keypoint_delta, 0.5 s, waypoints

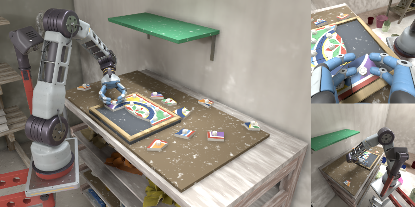R -196 648 1243, 22 60 -77, -97 4 -24, 28, tips 18 -23 132, 18 21 131, -18 23 131, -18 -23 131. Base. Camera 712, 0 47 88, 100 0 0

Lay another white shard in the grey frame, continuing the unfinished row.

R567462470480526513467527525t500499499i500504500m500503500r500497500
